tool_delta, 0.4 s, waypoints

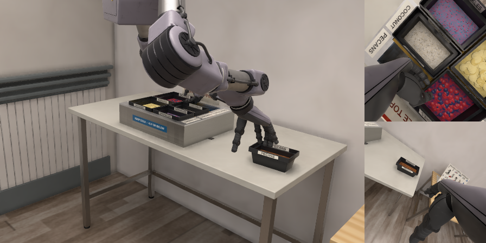R 215 413 1049, 0 100 0, 82 0 58, 96, tips 15 -12 123, 26 105 124, 5 106 125, -16 106 122, -40 102 103. L 43 486 1865, -52 60 61, -38 -80 46, 18, tips 15 -29 124, 22 -62 125, 5 -62 125, -12 -62 121, -32 -64 109. Base. Camera 1427, 1 31 95, 100 -4 0

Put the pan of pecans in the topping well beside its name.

R500500500t500500500i500500500r500500500 L500527480500500500503t500500500i500498500m500499500r499498500l500498500 B500500500
